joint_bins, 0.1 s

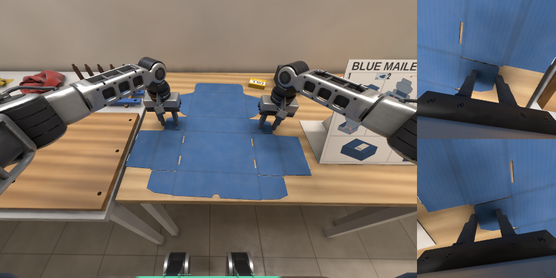R joints 65 34 -74 69 73 -82 36, 537 -218 14, 0 6 -100, 5 100 6, 41. L joints 69 21 -79 59 74 -81 33, 556 146 14, 0 -6 -100, 5 100 -6, 41. Torso joints 408. Base. Head 0 52. Camera 115 0 474, 62 0 -79, 0 -100 0

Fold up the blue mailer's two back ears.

133 129 122 130 133 129 130 93 129 129 129 131 129 126 129 92 127 128 128 128 128 128
